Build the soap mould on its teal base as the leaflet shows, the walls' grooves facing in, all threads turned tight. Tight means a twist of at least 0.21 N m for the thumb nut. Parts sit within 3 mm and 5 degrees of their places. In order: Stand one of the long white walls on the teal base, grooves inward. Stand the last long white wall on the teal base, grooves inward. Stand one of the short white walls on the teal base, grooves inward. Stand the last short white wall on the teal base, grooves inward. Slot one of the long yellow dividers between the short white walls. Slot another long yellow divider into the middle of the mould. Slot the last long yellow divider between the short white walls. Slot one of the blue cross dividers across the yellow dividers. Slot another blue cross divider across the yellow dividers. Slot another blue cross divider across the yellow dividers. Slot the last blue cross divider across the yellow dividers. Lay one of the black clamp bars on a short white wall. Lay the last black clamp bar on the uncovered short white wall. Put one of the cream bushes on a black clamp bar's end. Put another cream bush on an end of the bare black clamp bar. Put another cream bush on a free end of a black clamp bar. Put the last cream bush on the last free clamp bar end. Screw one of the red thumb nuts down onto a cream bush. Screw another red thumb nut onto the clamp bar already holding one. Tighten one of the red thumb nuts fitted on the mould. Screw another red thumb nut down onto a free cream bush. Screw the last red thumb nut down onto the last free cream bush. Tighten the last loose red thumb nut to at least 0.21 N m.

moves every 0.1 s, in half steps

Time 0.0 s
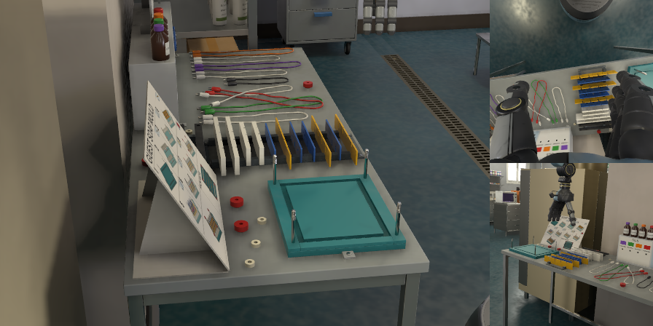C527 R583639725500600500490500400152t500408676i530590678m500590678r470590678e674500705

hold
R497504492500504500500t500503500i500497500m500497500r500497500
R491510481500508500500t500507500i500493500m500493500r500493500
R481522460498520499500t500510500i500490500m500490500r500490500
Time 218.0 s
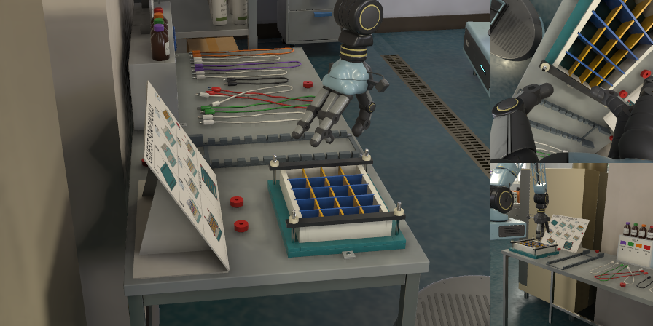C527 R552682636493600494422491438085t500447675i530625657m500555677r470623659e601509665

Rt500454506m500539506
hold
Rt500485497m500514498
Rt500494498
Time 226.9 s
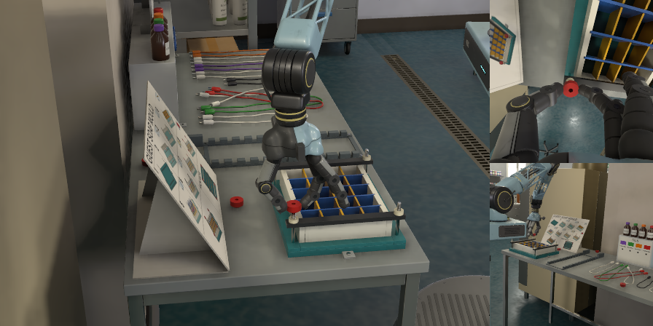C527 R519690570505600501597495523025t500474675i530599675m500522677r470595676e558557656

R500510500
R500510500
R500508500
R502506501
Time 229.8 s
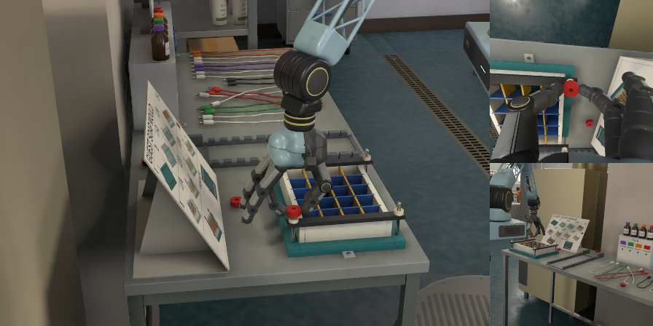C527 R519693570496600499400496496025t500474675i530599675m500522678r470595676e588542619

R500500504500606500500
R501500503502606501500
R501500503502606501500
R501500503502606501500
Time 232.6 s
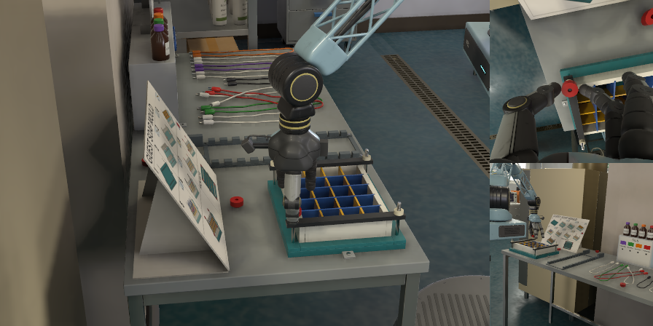C527 R519693570500600505503495600033t500468675i530599675m500525678r470595676e603550598

R500498500500394500500t500501500i500511494m500503500r500512494e481478531
R502498501500394500500t500501501i500515490r500517490
R500498500500394500500i500515490m500502500r500518488
R500498500500394500500i500512491r500515489
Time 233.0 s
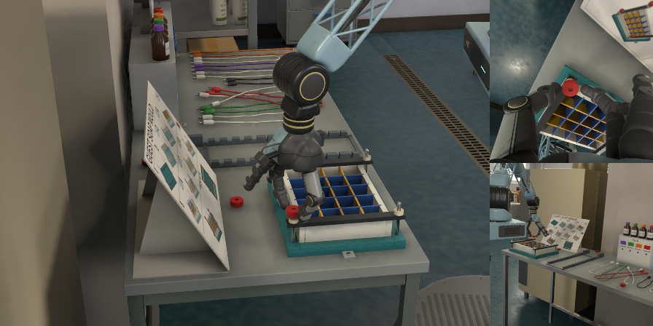C527 R519693570497600504434495575035t500469676i530615665m500528678r470614665e599546605

R499500502500394500500i500511492r500512491
R500498500498394499500i500507494r500508494
R500498500498394499500
R499498502500394500500i500502498r500502498
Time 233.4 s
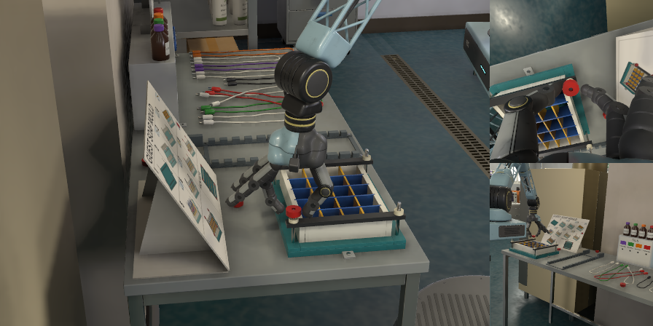C527 R519693570495600501401495511036t500469676i530622660m500528678r470624658e592542614

R500500500500394500500i500503497
R502500501500394500500
R499500502499394497500
R499498502499394497500i500504496
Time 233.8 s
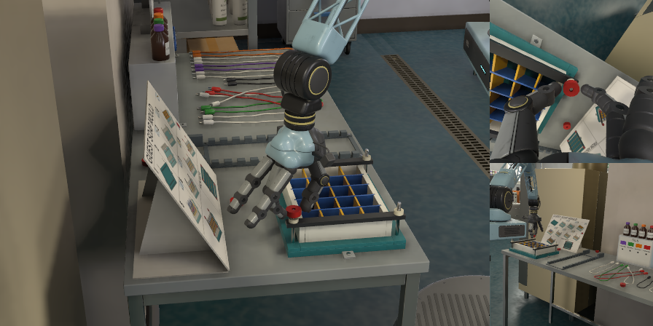C527 R519693570496600497420495440036t500469676i530622660m500528678r470624657e584541625

R499500502500396500500
R500500500500396500500
R502500501500394500500
R499500502498394499500i500503497
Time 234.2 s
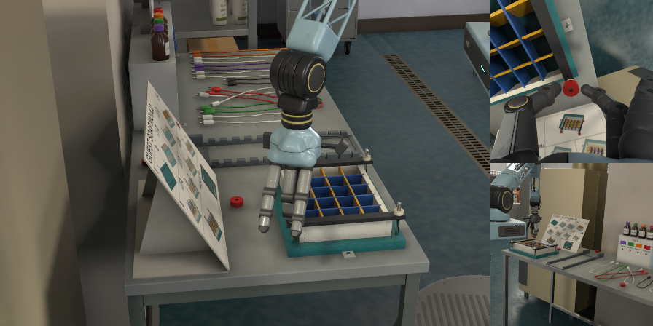C527 R519693570499600496481495402036t500469676i530622659m500528678r470625657e576543635

R499500502498394499500
R499500502500394500500
R500500500500396500500i500505496
R500500500500398500500
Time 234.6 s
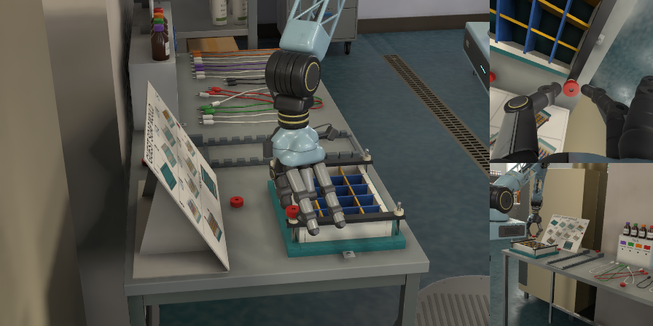C527 R519693570503600496552495415036t500469676i530623658m500528678r470625657e568548645

R500500500500400500500i500503497
R500500500500400500500
R500500500500398500500
R500500500500398500500
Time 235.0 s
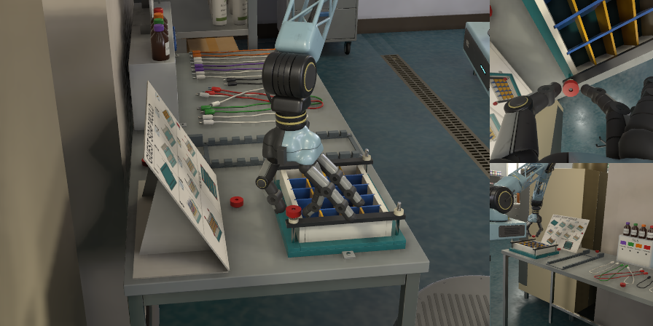C527 R519692570505600498592495461036t500469676i530625657m500528678r470625657e561554652

R499500502500404500500
R500500500500422500500
R500500500500446500500
R500500500500472500500
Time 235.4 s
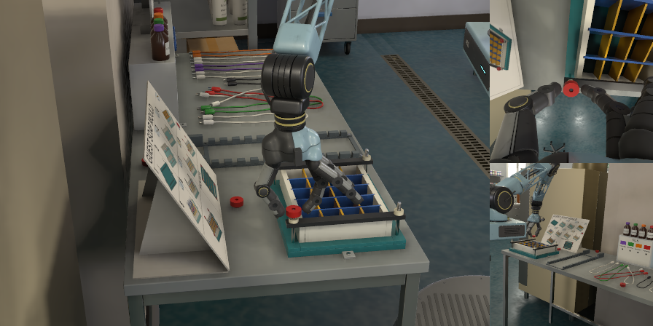C527 R519693570505600501598495519036t500469676i530625657m500528678r470625657e557558656

hold
hold
hold
Rt500504500m500496500
R502500501500502500500t500505500m500495500
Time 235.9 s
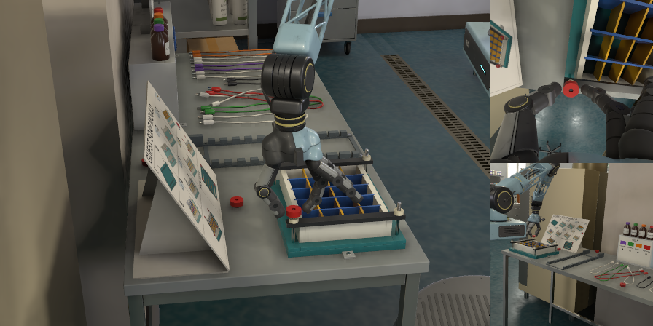C527 R519693570505600501598495520034t500470676i530625657m500528678r470625657e557559656

R502500501500504500500t500505500
R500500500500510500500t500502500m500495500
R500500500500530500500m500499500
R502500501500556500500t500506498i500497503m500491497r500497502
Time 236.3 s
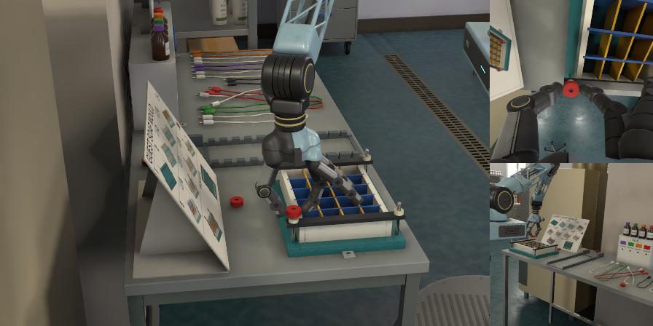C527 R519693570505600500599495511028t500472676i530625657m500524678r470625657e558558655

R502498501500582500500t500511496i500493506m500483494r500493506
R500498500500596500500t500515495i500493506m500478492r500492506
R500498500500600500500i500492506m500479492r500492506
R500498500500602500500t500515495i500492506m500479492r500492506
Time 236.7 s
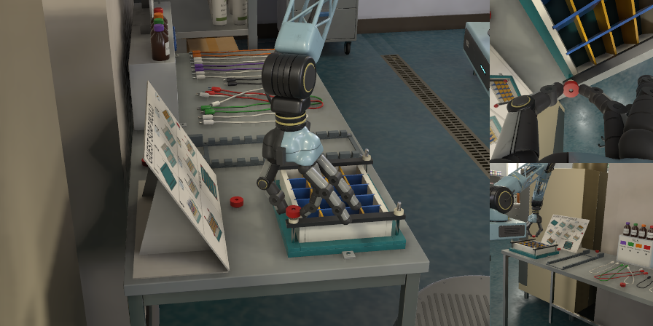C527 R519693570505600498591495459025t500474675i530619662m500523678r470618662e562553651

R500498500500602500500i500492506r500492505
R500498500500602500500i500492505r500492505
R500498500500602500500i500492505r500492505
R500498500500604500500i500492505r500493504
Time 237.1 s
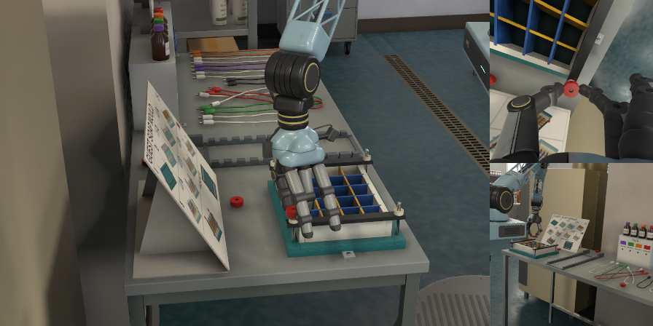C527 R519693570502600495534495406025t500474675i530608670m500523678r470607669e569547644

R500498500500604500500i500492505r500493504
R500498500500606500500i500492504r500493504
R497498501500606500500
R499498502500606500500r500494503
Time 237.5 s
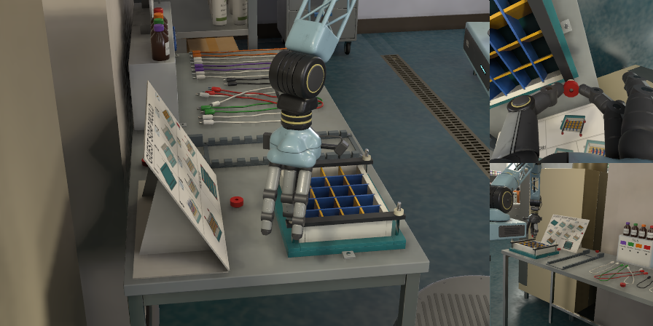C527 R519693570499600495461495408025t500474675i530598675m500523678r470599674e576543634

R499498502500606500500i500496501
R499498502500606500500
R499498502502606501500
R499498502502606501500
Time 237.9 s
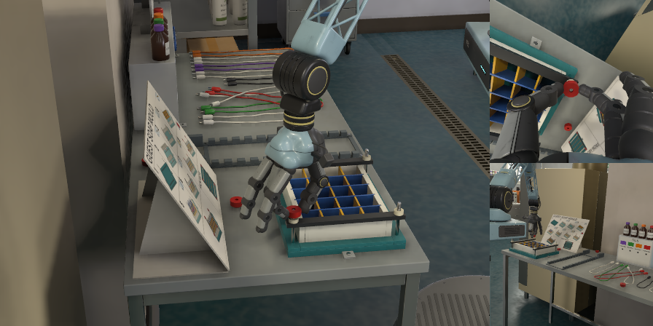C527 R519693570496600498409495458025t500474675i530594676m500523678r470595676e585542624

R499500502502606501500
R500500504500606500500
R500498504500606500500
R500500504500608500500
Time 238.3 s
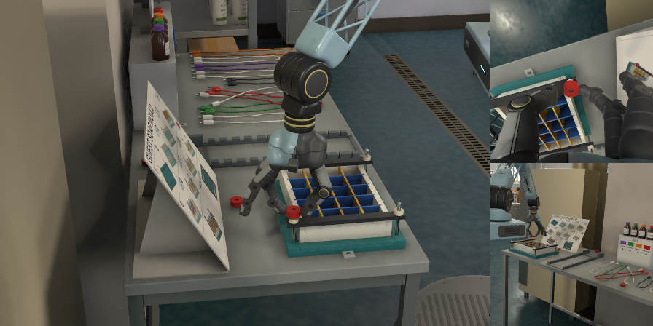C527 R519693570496600501405496531025t500474675i530594676m500523678r470595676e592543613

R500500504502608501500
R502500505502606501500
R502500505503606499500
R502500505501606498500
